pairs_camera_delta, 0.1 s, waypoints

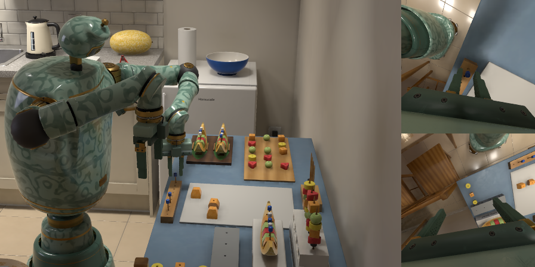R -127 77 1416, -1 93 37, 25 -35 90, 110. L -89 138 1983, -2 93 35, 99 -3 13, 26. Base. Camera 1721, 1 -93 -37

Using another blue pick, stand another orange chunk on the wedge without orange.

R: position x=+0 y=+0 z=+0 rotation rx=+0.0 ry=+0.0 rz=+0.1 | L: position x=+0 y=+3 z=+1 rotation rx=+0.1 ry=+0.1 rz=-0.4 | base forward=+0 left=+0 turn_left=+0.0
